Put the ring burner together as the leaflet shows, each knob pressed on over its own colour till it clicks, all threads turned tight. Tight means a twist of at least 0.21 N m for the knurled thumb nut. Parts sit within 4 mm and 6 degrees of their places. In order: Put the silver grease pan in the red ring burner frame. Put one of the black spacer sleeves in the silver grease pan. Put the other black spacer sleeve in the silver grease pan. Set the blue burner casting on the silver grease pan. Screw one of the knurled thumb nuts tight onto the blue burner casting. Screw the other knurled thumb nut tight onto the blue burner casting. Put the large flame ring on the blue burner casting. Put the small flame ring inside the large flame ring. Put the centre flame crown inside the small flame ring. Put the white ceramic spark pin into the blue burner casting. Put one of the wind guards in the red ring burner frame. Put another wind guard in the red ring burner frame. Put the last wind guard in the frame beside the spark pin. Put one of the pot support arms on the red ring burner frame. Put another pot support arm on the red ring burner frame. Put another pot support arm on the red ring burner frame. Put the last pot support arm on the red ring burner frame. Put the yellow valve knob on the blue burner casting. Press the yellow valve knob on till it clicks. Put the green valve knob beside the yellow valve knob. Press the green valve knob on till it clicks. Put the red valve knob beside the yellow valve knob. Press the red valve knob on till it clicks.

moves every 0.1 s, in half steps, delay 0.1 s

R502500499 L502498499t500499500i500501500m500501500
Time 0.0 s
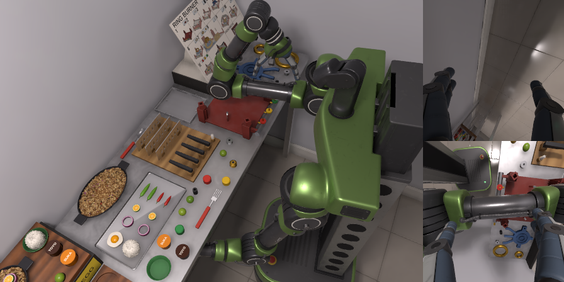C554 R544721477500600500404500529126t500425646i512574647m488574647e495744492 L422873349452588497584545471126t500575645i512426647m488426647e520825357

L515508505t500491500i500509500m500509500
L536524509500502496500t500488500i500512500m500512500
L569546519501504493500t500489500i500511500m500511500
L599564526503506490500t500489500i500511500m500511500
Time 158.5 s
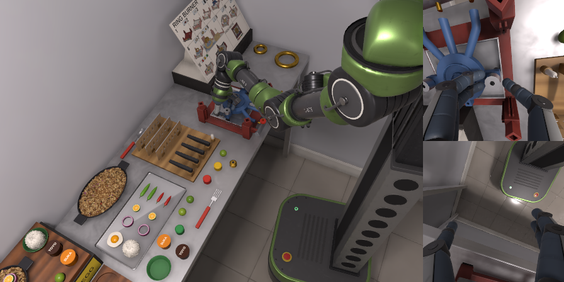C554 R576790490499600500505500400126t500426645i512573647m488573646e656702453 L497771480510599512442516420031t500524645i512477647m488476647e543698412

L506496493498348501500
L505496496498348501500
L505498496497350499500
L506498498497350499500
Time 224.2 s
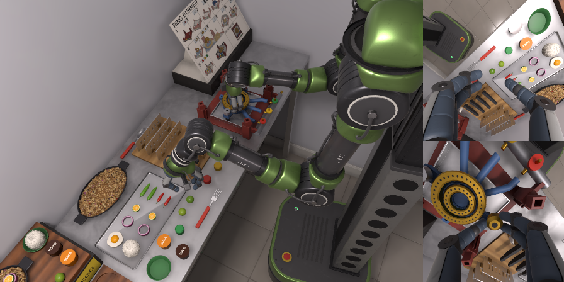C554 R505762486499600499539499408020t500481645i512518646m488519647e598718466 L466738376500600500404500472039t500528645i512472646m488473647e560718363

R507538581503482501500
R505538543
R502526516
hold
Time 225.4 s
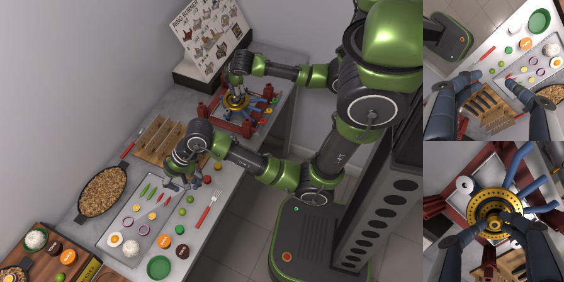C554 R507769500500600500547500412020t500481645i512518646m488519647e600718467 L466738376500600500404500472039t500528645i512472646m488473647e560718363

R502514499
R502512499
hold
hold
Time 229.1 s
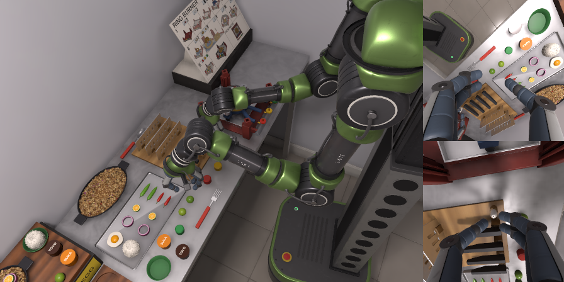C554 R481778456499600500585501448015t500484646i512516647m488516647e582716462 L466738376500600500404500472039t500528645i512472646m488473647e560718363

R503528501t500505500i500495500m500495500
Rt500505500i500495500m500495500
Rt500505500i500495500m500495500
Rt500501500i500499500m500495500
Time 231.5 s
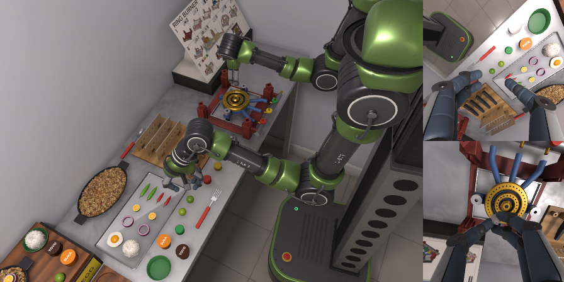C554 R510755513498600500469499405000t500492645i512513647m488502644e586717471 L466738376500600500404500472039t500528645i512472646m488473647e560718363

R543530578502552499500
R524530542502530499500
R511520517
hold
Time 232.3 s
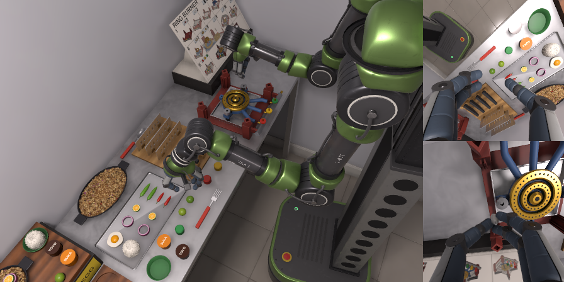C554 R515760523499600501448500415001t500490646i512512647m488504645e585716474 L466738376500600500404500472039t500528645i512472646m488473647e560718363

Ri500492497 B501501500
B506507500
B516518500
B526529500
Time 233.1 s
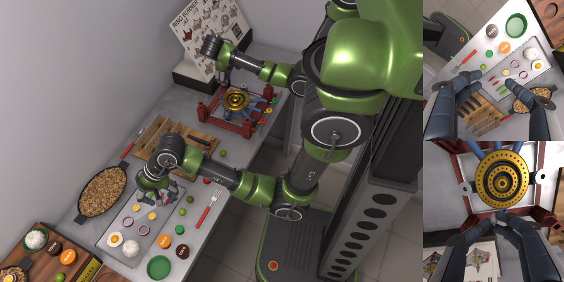C554 R494760510499600501448500415001t500490646i512511647m488505645e567716463 L445739364500600500404500472039t500528645i512472646m488473647e542718353

B510512500
hold
hold
hold
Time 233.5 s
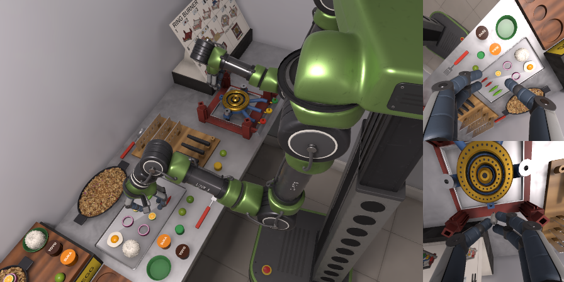C554 R491760508499600501448500415001t500490646i512511647m488505645e561717459 L442738362499600500404499472039t500528645i512472646m488473647e535718348

hold
hold
hold
hold
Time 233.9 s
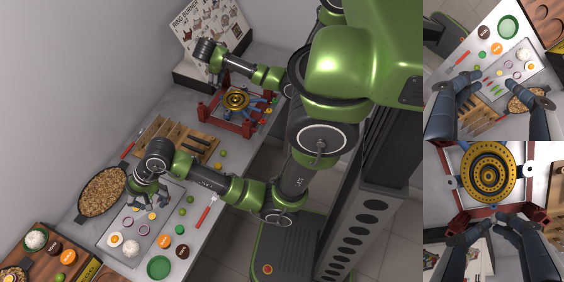C554 R490760508499600501448500415001t500490646i512511647m488505645e560716459 L441738362500600500404500472039t500528645i512472646m488473647e535718348

hold
hold
Rt500505498i500493498
hold
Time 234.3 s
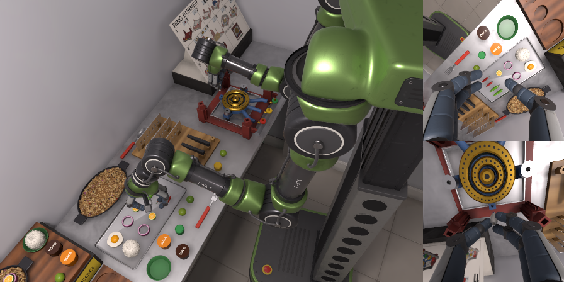C554 R490760508499600501448500415001t500490646i512512647m488505645e560716459 L441738361500600500404500472039t500528645i512472646m488473647e535718348

R497500499
hold
R501508497
R504532498
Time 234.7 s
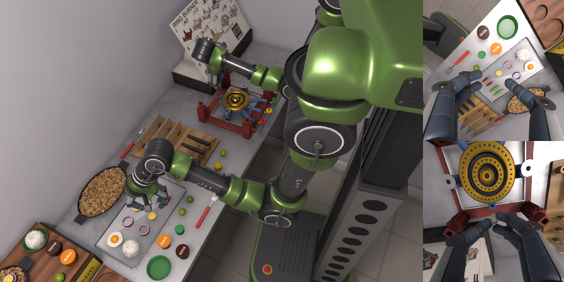C554 R489760508499600501448500415001t500490646i512512647m488505645e560716459 L440738361500600500404500472039t500528645i512472646m488473647e535718348

R503552497
R501546497
hold
hold
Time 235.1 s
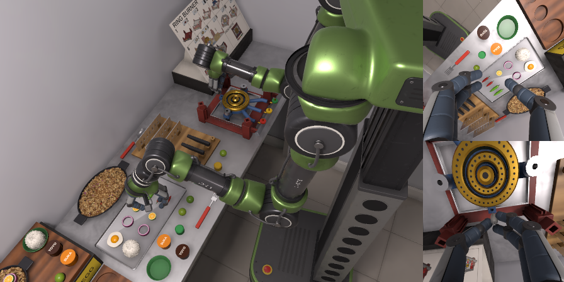C554 R490767508499600500448500415001t500490646i512512647m488505645e560716458 L441738361500600500404500472039t500528645i512472646m488473647e535718348

hold
hold
R507500501497500503500
R512500504495500504500
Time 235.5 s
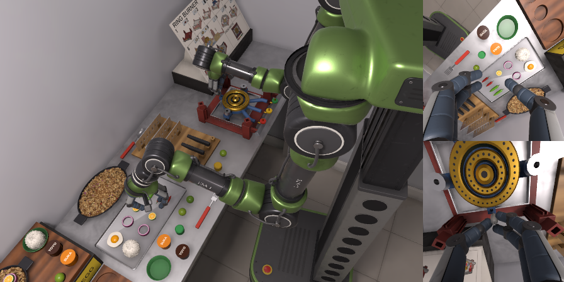C554 R489768508499600501448500415001t500490646i512512647m488505645e560716458 L441738361500600500404500472039t500528645i512472646m488473647e535718348

R512502504495500504500
R510506503
R507512501
R504516500498500501500
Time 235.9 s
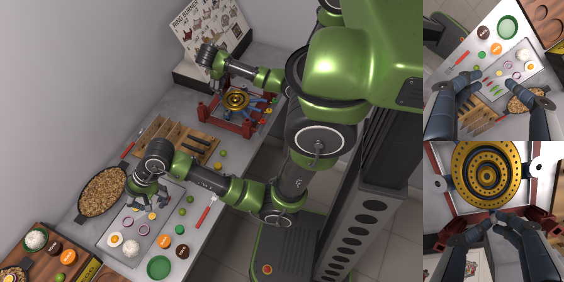C554 R491768508497600498448497415001t500490646i512512647m488505645e562717458 L441738361500600500404500472039t500528645i512472646m488473647e535718348

R502520499
R502522499
R502516499
hold
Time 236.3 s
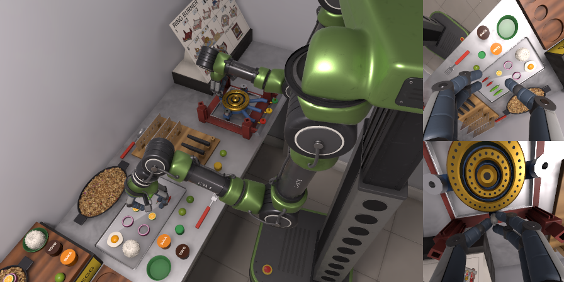C554 R491772508497600497448496415001t500490646i512512647m488505645e562717458 L441738361500600500404500472039t500528645i512472646m488473647e535718348

hold
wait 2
Rt500502499i500496498
R502500499500502500500t500501500i500499500
Rt500498500i500502500m500502500
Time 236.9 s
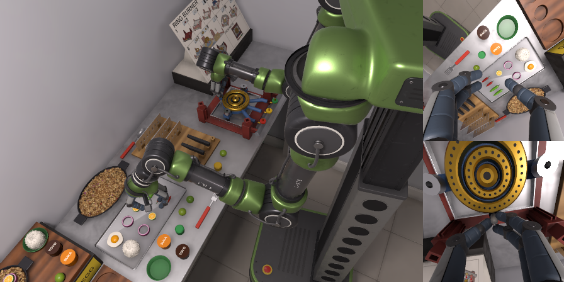C554 R491772508497600497448496415001t500490646i512512647m488505645e562717458 L441738361500600500404500472039t500528645i512472646m488473647e535718348

R502496499t500497500i500503500m500503500
R502486499t500496500i500504500m500505500
R497472499500498500500t500492500i500507500m500509501
R475452493498484501500i500504499m500509501
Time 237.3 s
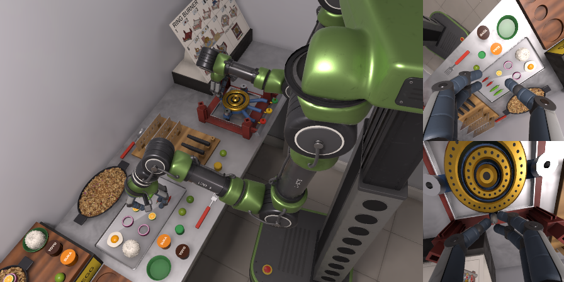C554 R491772508497600497447496415008t500486646i512515648m488508645e562717458 L441738361500600500404500472039t500528645i512472646m488473647e535718348

R447438487496468502500i500502499m500508501
R408450477492444501500t500499499m500505501
R378470470490426502500
R356490464489412505500
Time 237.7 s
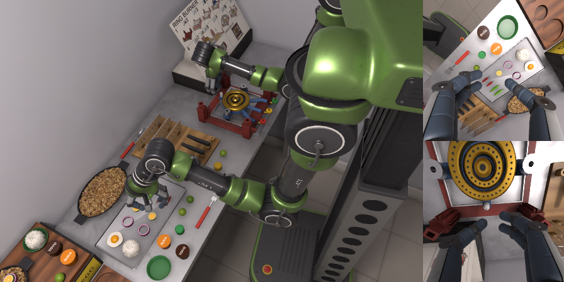C554 R484764507497600495460494409020t500481646i512518647m488516646e558716460 L441738361500600500404500472039t500528645i512472646m488473647e535718348

R346500462488408507500
R344502458487404510500
R347502453486404512500
R351502442485404515500
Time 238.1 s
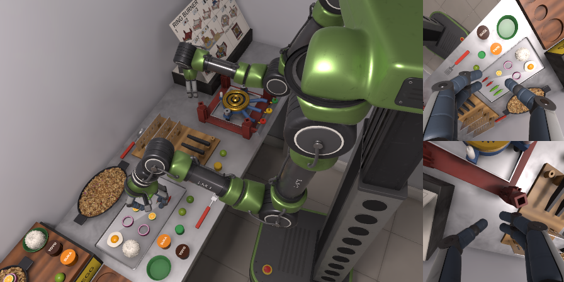C554 R460764501500599487507487401019t500481645i512518647m488517646e544711463 L441738361500600500404500472039t500528645i512472646m488473647e535718348

R353502433483404518500
R361504419482404520500
R370506409483406522500
R384516407484414524500
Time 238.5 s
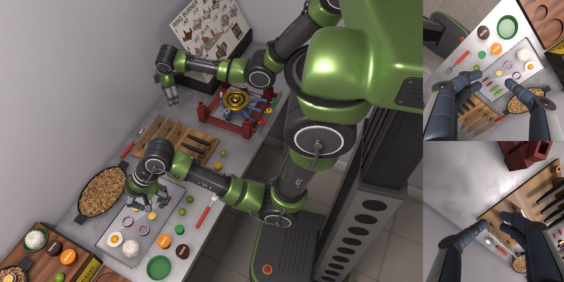C554 R434765488502597477563481425020t500481645i512518647m488517646e526701465 L441738361500600500404500472039t500528645i512472646m488473647e535718348

R402526415486426523500
R436532440490450517500
R467530466
hold
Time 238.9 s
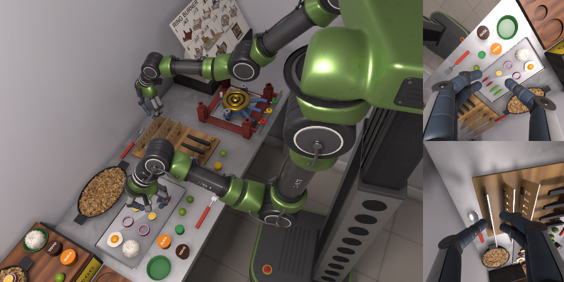C554 R420768477503596471587483453020t500481645i512518647m488517646e517694465 L441738361500600500404500472039t500528645i512472646m488473647e535718348

R500510496
hold
hold
hold
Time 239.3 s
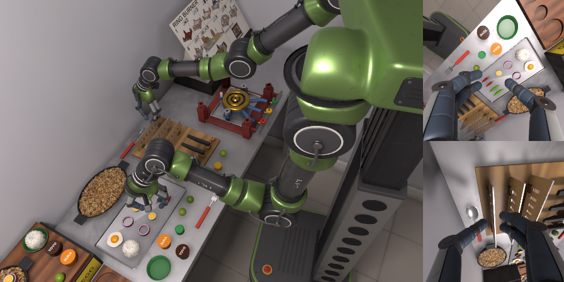C554 R419771475502595470589485457020t500481645i512518647m488517646e515692465 L441738361500600500404500472039t500528645i512472646m488473647e535718348

hold
R507508501499500498500
R514518503
R512522504499498498500
R510522503
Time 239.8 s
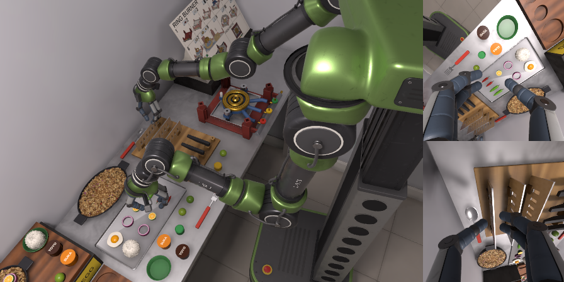C554 R419772475503595470589484457020t500481645i512518647m488517646e515692465 L441738361500600500404500472039t500528645i512472646m488473647e535718348

R504514500
hold
hold
hold
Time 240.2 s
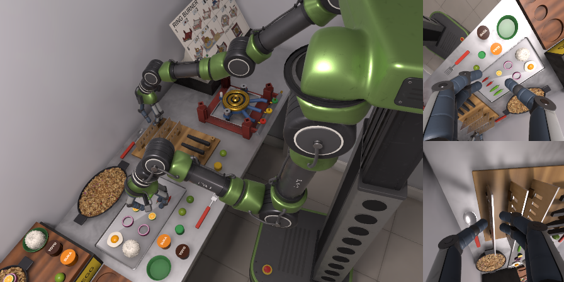C554 R420775475503595470589484458020t500481645i512518647m488517646e514691466 L441738361500600500404500472039t500528645i512472646m488473647e535718348

hold
hold
hold
R506496498
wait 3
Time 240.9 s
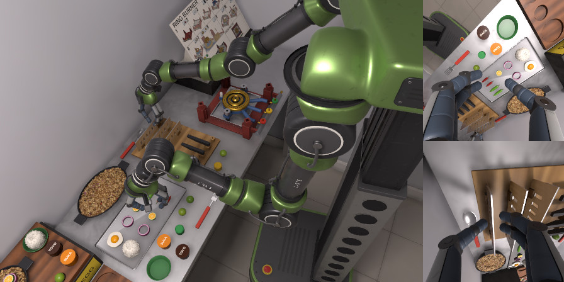C554 R420775475503595470589484458020t500481645i512518647m488517646e515692466 L441738361500600500404500472039t500528645i512472646m488473647e535718348

R503498501
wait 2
R503500501498502501500t500504500i500496500m500496500
R500502500i500495500
R500506500t500504500i500495500m500496500
R502506499t500505500i500495500m500495500
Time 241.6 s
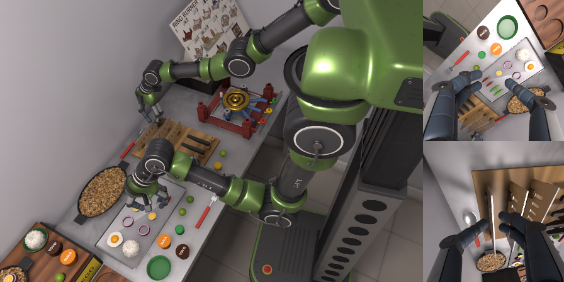C554 R420776475503595469589484458013t500484645i512515647m488515646e514691466 L441738361500600500404500472039t500528645i512472646m488473647e535718348

Ri500495500
R504502500t500504500i500495500m500495500
Rt500505500i500495500m500495500
Ri500495500m500495500
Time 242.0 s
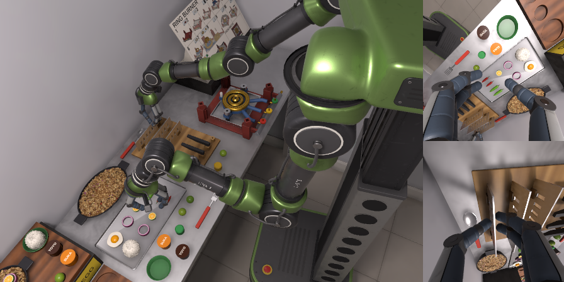C554 R420777475503595469589483457004t500489645i512510647m488510647e514691466 L441738361500600500404500472039t500528645i512472646m488473647e535718348

Rt500505500i500495500m500495500
Rt500507496i500494497m500495497
Rt500521487i500483491m500484491
R504496498t500533476i500473483m500474484
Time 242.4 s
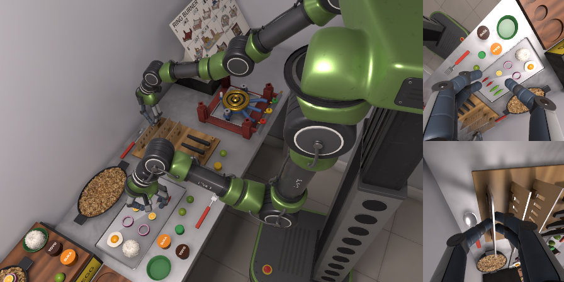C554 R420776475503595469589484457000t500491646i512508647m488508647e514691466 L441738361500600500404500472039t500528645i512472646m488473647e535718348

R502482499t500534474i500471481m500471482
R504460498
R512426497502504499500t500532476i500471482
R527396498502512499500
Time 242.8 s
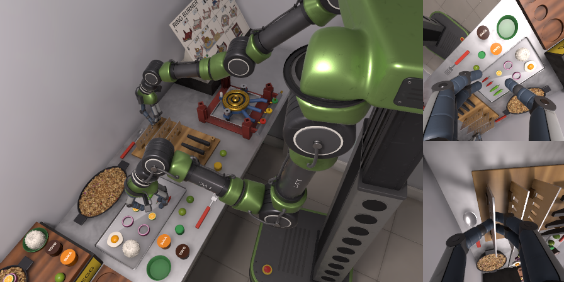C554 R420775475503595469589483457000t500494643i512507646m488507646e515692466 L441738361500600500404500472039t500528645i512472646m488473647e535718348

R559390495506528498500
R594398496508546499500
R630418494510566498500
R655436493509580501500
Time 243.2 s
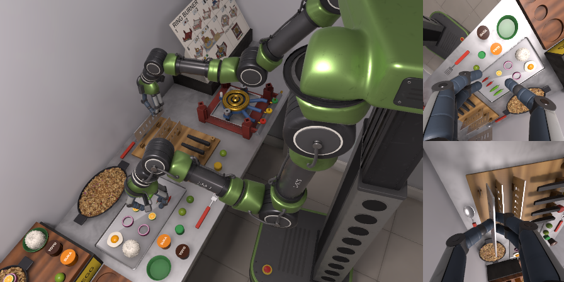C554 R429758475499596472581485443000t500494643i512506646m488507646e532705461 L441738361500600500404500472039t500528645i512472646m488473647e535718348

R669446491507588501500
R674452493506592504500
R675454495504594505500
R675456495500594506500
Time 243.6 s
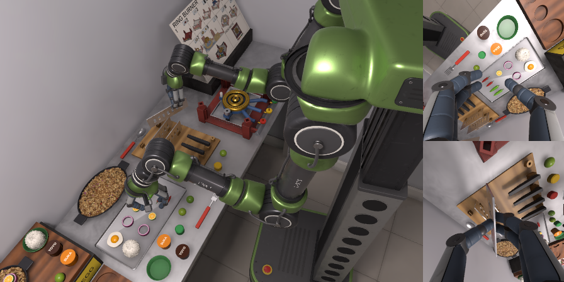C554 R454749474486597480546489412000t500494643i512506646m488507646e556716455 L441738361500600500404500472039t500528645i512472646m488473647e535718348

R674456493497594510500
R674458493494594511500
R674466493493592514500
R666482494491588515500
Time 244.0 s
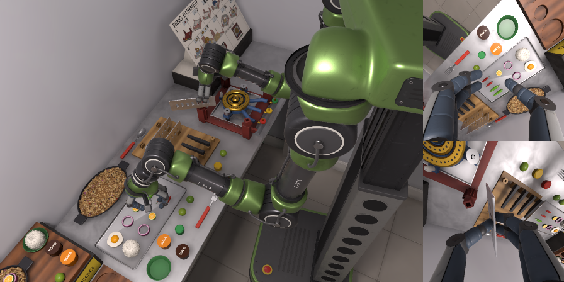C554 R478743474474596488504489401000t500494643i512506646m488507646e573718451 L441738361500600500404500472039t500528645i512472646m488473647e535718348

R635522497490570513500
R596560497490550508500t500531477i500471481m500470481
R556570499495530504500
R528558499
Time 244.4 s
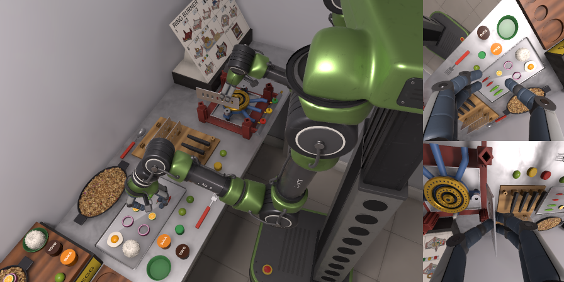C554 R501746473463593497463482409000t500494643i512506646m488507646e598717448 L441738361500600500404500472039t500528645i512472646m488473647e534718348

R511534500
hold
hold
hold
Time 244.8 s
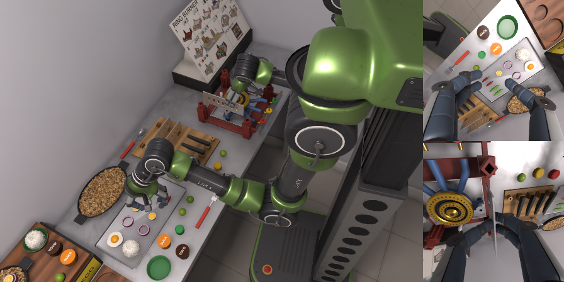C554 R503752473463593498459482410000t500494643i512506646m488507646e601716448 L441738361500600500404500472039t500528645i512472646m488473647e534718348

hold
hold
hold
hold
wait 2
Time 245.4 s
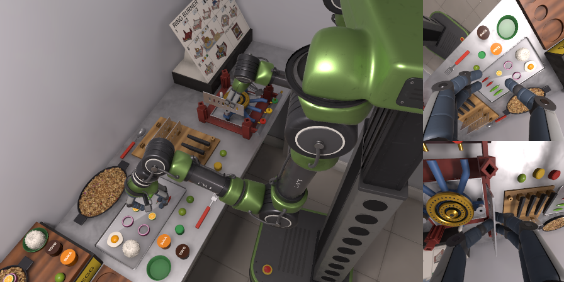C554 R503752473463593498459482410000t500494643i512506646m488507646e601716448 L441738361500600500404500472039t500528645i512472646m488473647e534718348

R502500499
hold
Rt500531478
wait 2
R502506499
R503512497499500503500
R505518496499502503500
R505520496
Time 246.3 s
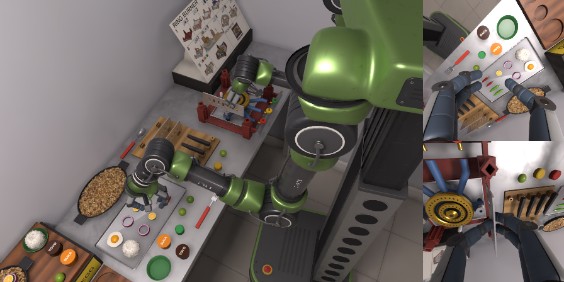C554 R503753473463593498460482410000t500494643i512506646m488507646e601716448 L441738361500600500404500472039t500528645i512472646m488473647e534718348

R505518496
R503516497
hold
hold
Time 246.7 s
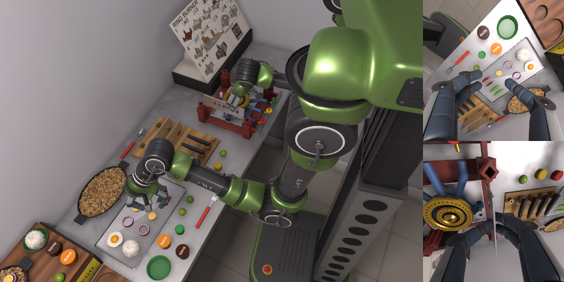C554 R504756473462592498459481411000t500494643i512506646m488507646e602716448 L441738361500600500404500472039t500528645i512472646m488473647e534718348

hold
hold
R500504496501502502500
R501508493
R501510491
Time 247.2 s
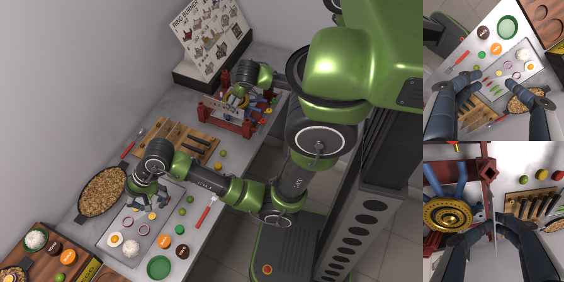C554 R503757472462592498459481411000t500494643i512506646m488507646e602716448 L441738361500600500404500472039t500528645i512472646m488473647e534718348

R500512494
R500512496
R500510496t500531479i500470481m500469480
R503508497
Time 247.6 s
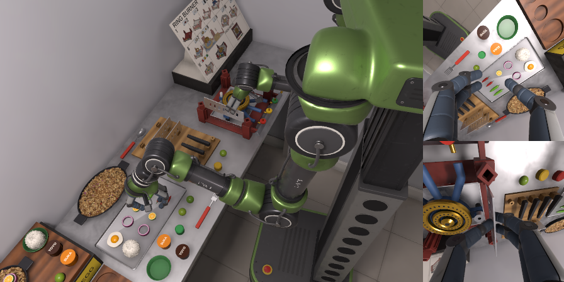C554 R503759471461592499458481411000t500494643i512506646m488507646e603715449 L441738361500600500404500472039t500528645i512472646m488473647e534718348

R503506497497500499500
R504504498497500497500
R502504499496500495500
R501506502498500494500
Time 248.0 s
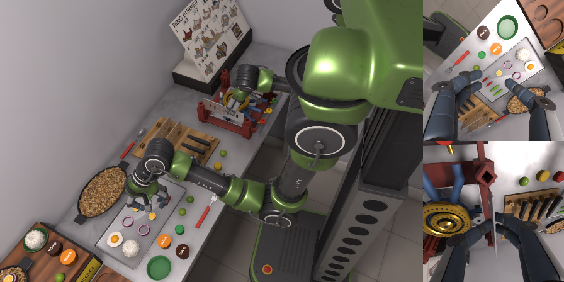C554 R503760471462592498458481411000t500493643i512506646m488507646e603715449 L441738361500600500404500472039t500528645i512472646m488473647e534718348

R501508502498500494500
R499510503498500494500
R498514501
R498516501
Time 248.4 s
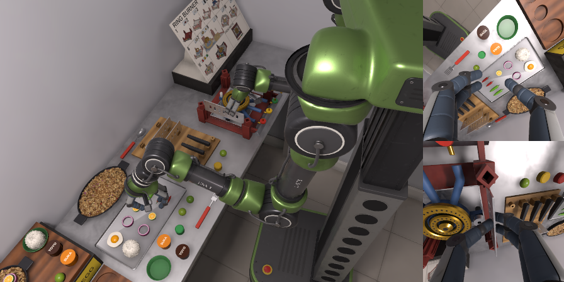C554 R503761471465593496458481412000t500493643i512506646m488507646e601716448 L441738361500600500404500472039t500528645i512472646m488473647e534718348

R500516500
hold
hold
R502502499
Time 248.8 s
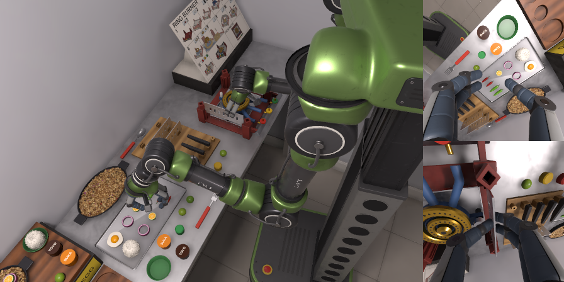C554 R503764471466594496457481412000t500493643i512506646m488507646e600716448 L441738361500600500404500472039t500528645i512472646m488473647e534718348

hold
hold
hold
R502506499
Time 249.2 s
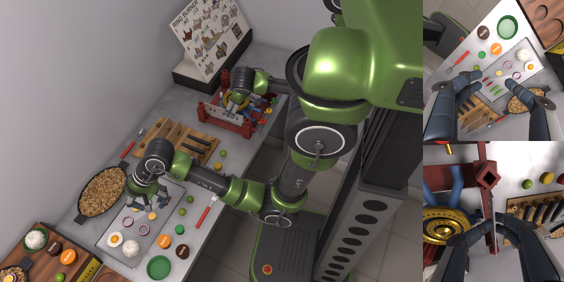C554 R503764471466594496457481412000t500493643i512506646m488507646e600716448 L441738361500600500404500472039t500528645i512472646m488473647e534718348

R502514499
R502526499t500530480
R502536499
R500540500
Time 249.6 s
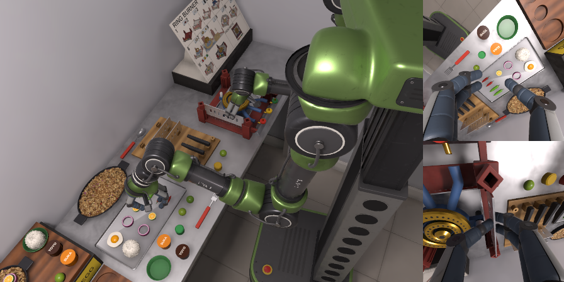C554 R503767471466594496457481412000t500493644i512506646m488507646e600716448 L441738361500600500404500472039t500528645i512472646m488473647e534718348

R502542499
R502536499
R502528499
R502518499
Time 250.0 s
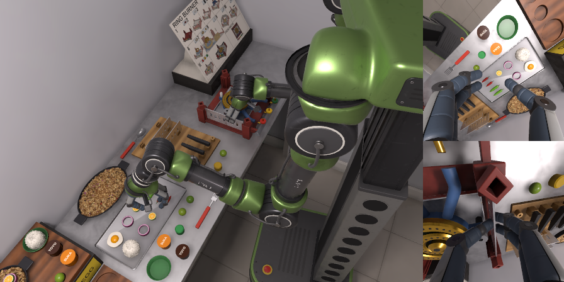C554 R502774471466594496457481412000t500493644i512506646m488507646e600716448 L441738361500600500404500472039t500528645i512472646m488473647e534718348

R502510499
hold
hold
hold
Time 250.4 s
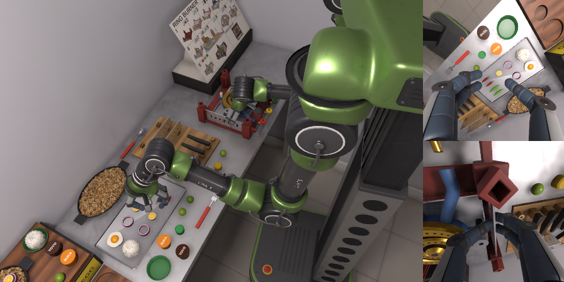C554 R502775471465594496457481412000t500493643i512506646m488507646e600716448 L441738361500600500404500472039t500528645i512472646m488473647e534718348

R502504499499502498500t500516492i500484492m500483491
Rt500499500i500499500m500499500
Rt500499500i500501500m500501500
R502502499t500498500i500503500m500503500
R502488499t500497500i500503500m500503500
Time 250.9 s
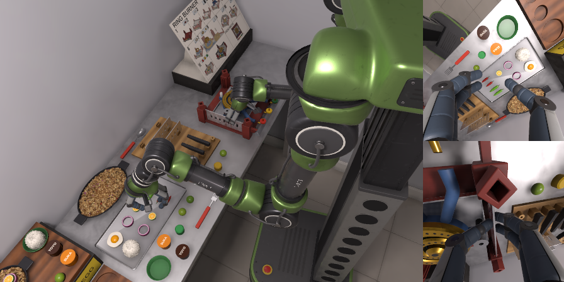C554 R502775471466594496456481412000t500491644i512508646m488508646e599716448 L441738361500600500404500472039t500528645i512472646m488473647e534718348

R498468501500498500500t500492500i500509500m500509500
R482438499503488497500t500489501i500509500
R458418498508474492500t500493501
R420426496514450488500
